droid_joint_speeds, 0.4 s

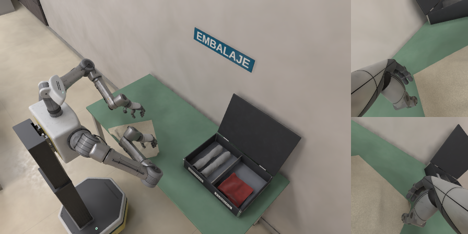R joints 35 55 -73 136 11 -98 105, 482 -220 92, -1 0 -100, 93 -36 -1, 42, tips 14 22 134, 25 79 135, 6 80 135, -11 81 131. L joints 76 44 -107 113 23 -54 97, 601 51 94, 0 1 -100, -93 36 0, 42, tips 14 -22 134, 25 -80 136, 7 -80 135, -12 -80 131. Torso joints 793. Base. Camera -143 -1110 1603, 47 47 -75, 72 -69 2

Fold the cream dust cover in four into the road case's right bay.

[0.02, -0.05, 0.04, -0.31, 0.07, -0.01, 0.15, 0.60, 0.000, 0.000, 0.000, 0.000, 0.000, 0.000, 0.000, 0.000, 0.000, 0.000, 0.000, 0.000, 0.09, -0.34, -0.08, -0.62, 0.18, 0.49, -0.34, 0.59, 0.000, 0.000, 0.000, 0.000, 0.000, 0.000, 0.000, 0.000, 0.000, 0.000, 0.000, 0.000, -0.001, 0.000, 0.000, 0.000]
